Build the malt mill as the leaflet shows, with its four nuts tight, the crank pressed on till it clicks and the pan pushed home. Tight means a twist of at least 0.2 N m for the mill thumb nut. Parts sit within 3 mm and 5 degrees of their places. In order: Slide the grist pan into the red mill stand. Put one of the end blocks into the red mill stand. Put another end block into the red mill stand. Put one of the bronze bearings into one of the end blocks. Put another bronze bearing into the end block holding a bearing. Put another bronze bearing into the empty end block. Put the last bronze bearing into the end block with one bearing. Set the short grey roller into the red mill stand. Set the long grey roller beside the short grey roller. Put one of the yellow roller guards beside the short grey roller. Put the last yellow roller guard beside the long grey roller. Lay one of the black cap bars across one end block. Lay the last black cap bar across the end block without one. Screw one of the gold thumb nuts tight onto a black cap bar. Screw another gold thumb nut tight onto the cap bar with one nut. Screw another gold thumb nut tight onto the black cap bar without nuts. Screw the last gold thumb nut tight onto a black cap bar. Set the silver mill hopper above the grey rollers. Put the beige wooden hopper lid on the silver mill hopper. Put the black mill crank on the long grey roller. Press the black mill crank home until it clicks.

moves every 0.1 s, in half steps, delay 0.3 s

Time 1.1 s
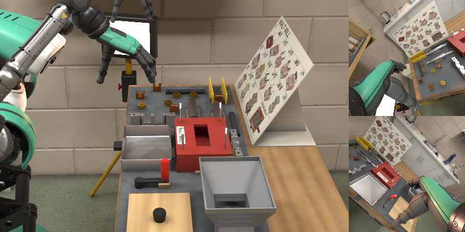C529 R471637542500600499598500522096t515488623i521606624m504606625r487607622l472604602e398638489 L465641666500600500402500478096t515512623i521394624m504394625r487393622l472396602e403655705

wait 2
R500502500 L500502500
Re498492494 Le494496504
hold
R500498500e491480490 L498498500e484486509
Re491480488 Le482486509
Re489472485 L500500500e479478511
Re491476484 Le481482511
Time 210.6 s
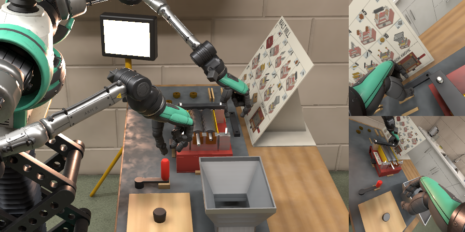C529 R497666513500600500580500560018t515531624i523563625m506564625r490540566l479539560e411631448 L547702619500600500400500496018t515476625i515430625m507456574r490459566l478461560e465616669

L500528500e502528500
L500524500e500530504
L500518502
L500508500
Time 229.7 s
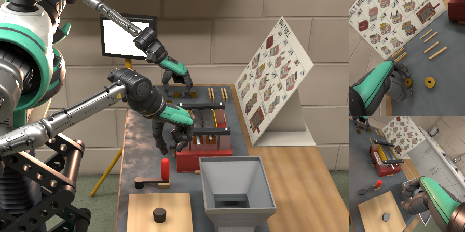C529 R497666513500600500580500560018t515531624i523563625m506564625r490540566l479539560e411630448 L502709667500600500400500496032t515477624i524429625m506430625r490460566l478461560e409627704

Lt500496500i500504500m500505500
Lt500501500i500504500m500501500
Lt500501500i500504500
Li500504500
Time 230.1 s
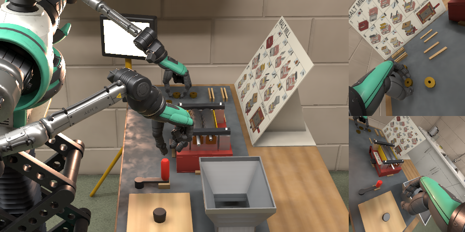C529 R497666513500600500580500560018t515531624i523563625m506564625r490540566l479539560e411630448 L502709667500600500400500496023t515473624i524434625m506436626r490460566l478461560e409627704

Li500504500
Lt501491498i500502499m500505498l501500499
Lt501485496i499504498m499507497r500500497l501500497
hold
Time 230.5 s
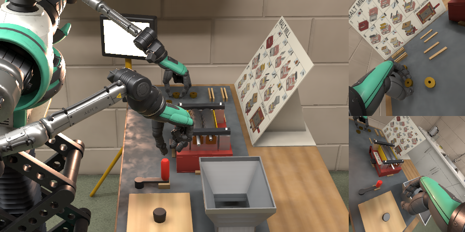C529 R497666512500600500580500560018t515531624i523563625m506564625r490540566l479539560e411630448 L502709667500600500400500496021t515474625i524438625m507437626r490460566l478461560e409627704

Lt501486496i499506498m500507497r500500497l501500497
Lr500500497l501499497
hold
Lr500500497l500500498
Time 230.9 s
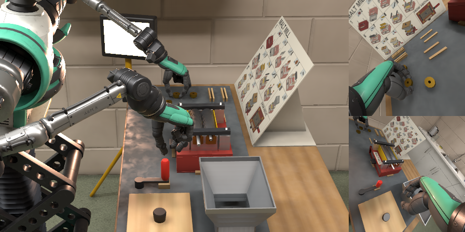C529 R497666513500600500580500560018t515531624i523563625m506564625r490540566l479539560e411630448 L502709667500600500400500496018t515471624i524438625m506438625r490460563l479461558e409627704

L500498500r500499497l500500498
L500490498
L500480496r500499498l500499498
L501460482500498500500
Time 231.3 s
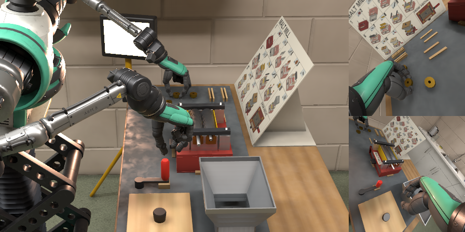C529 R497666513500600500580500560018t515531624i523563625m506564625r490540566l479539560e411630448 L502709667500600500400500496018t515471624i524438625m507438625r490460560l479460555e409627704

L502444466500494500500
L504432442500484502500t501486496m499508497r500499499l500499499
L505430424500474502500t501484496i498507498
L506430412500468500500t501482494i498508497m499509496l500499499e577480491
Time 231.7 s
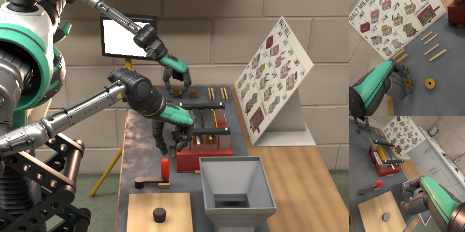C529 R497666513500600500580500560018t515531624i523563625m506564625r490540566l479539560e411630448 L502705665500600500400500496018t515471624i524438625m507438625r490459558l479460552e408627704

L506436406502466500500t501481494i499509497m499510496r499499499e595470484
L508438406502464500500i499509497e610468473
L507444400500464502500e619468460
L507446398500466502500e624464442
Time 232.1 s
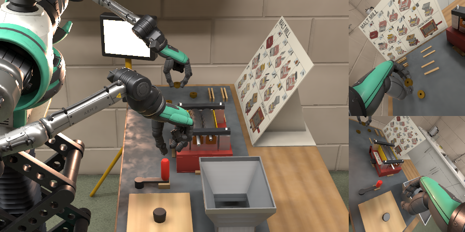C529 R497666513500600500580500560018t515531624i523563625m506564625r490540566l479539560e411630448 L502691651500600499402500480018t515471624i523438625m506438625r490458557l478459551e416625703

L507450396502466502500e625460426
L507456394502464500500e622466410
L509464394500460500500e613472396
L509478394500458500500e602482387
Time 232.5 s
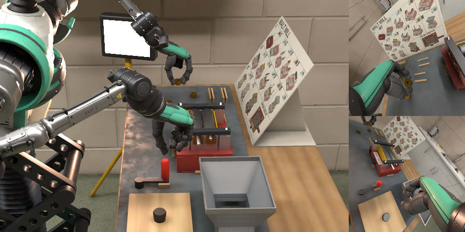C529 R497666513500600500580500560018t515531624i523563625m506564625r490540566l479539560e411631448 L503679631500600499410500456017t515470624i524439625m506438625r490457556l478458551e439618695

L507490398500458500500e584470379
L503510420500466502500e559470394
L504520446500478500500e535478422
L502520474500490500500e517492459
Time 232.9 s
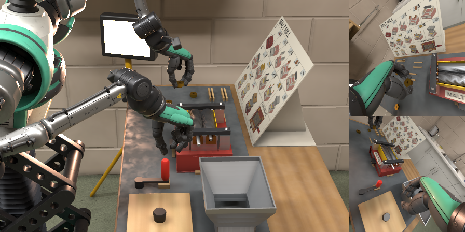C529 R497666512500600500580500560018t515531624i523563625m506564625r490540566l479539560e411631448 L504672610500600500426500433017t515470624i524439625m506438625r490457556l478458551e461612674

L500512494
hold
L500502502
hold
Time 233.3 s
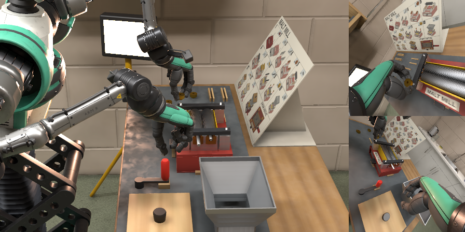C529 R497666512500600500580500560018t515531624i523563625m506564625r490540566l479539560e411631448 L504675597500600500438500421017t515470624i524439625m506438625r490457556l478458551e470607657

hold
hold
hold
hold
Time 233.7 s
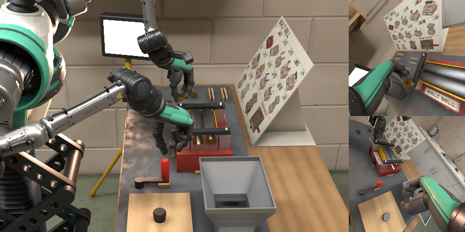C529 R497666513500600500580500560018t515531624i523563625m506564625r490540566l479539560e411631448 L504676597500600500438500421017t515470624i524439625m506438625r490457556l478458551e470608657

L500500498502500498500
L500502496504500498500
L500504496504500498500
L500506498
L500506500
L500506502
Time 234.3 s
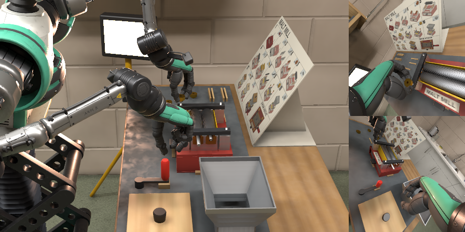C529 R497666513500600500580500560018t515531624i523563625m506564625r490540566l479539560e411631448 L504676597501600501438501421017t515470624i524439625m506438625r490457556l478458551e470608656

hold
L500502502
L498502500
hold
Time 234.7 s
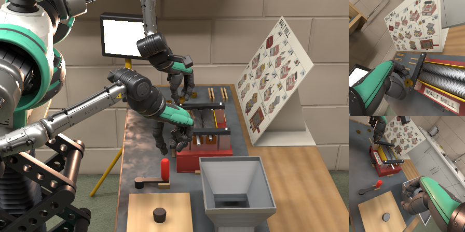C529 R497666513500600500580500560018t515531624i523563625m506564625r490540566l479539560e411631448 L505677597501600502438502421017t515470624i524439625m506438625r490457556l478458551e470608655

L498502498
L500502498
L500504498
L500502500
